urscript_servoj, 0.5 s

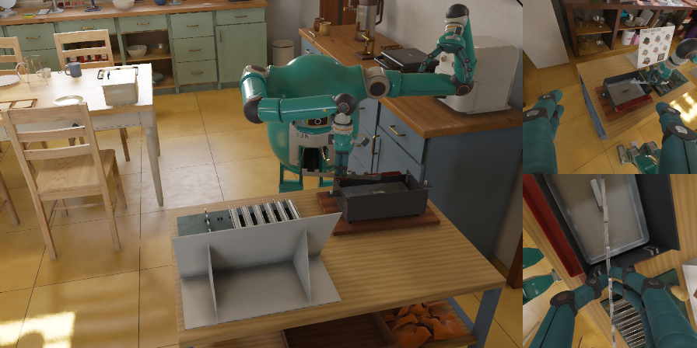R joints 102 20 -62 77 85 -100 84, 470 76 157, 6 0 -100, 99 -12 6, 0, tips 0 -8 144, 12 7 146, -12 7 146. L joints 4 85 82 117 -66 109 -64, 270 421 429, 72 -26 -65, -24 -96 12, 126, tips 0 75 145, 12 -74 147, -12 -74 147. Torso joints 469. Base. Camera 1813 -82 940, -86 -7 -51, -6 100 -3
servoj([1.7869, 0.3568, -1.0905, 1.3460, 1.4832, -1.7424, 1.4640]) # right
rq_move(255) # right
set_thumb([0.000, -0.008, 0.144]) # right
set_index([0.012, 0.007, 0.146]) # right
set_middle([-0.012, 0.007, 0.146]) # right
servoj([0.0740, 1.4812, 1.4397, 2.0445, -1.1594, 1.8939, -1.1124]) # left
rq_move(0) # left
set_thumb([0.000, 0.075, 0.145]) # left
set_index([0.012, -0.074, 0.147]) # left
set_middle([-0.012, -0.074, 0.147]) # left
set_torso([0.469])
set_base([0.000, 0.000, 0.0000])

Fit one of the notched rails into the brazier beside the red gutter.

servoj([1.8657, 0.0840, -1.0988, 1.1392, 1.4504, -1.6900, 1.2560]) # right
set_thumb([0.000, 0.014, 0.131]) # right
set_index([0.012, -0.012, 0.135]) # right
set_middle([-0.012, -0.011, 0.137]) # right
servoj([0.0746, 1.4830, 1.4396, 2.0454, -1.1583, 1.8926, -1.1102]) # left
set_base([0.000, 0.000, -0.0002])
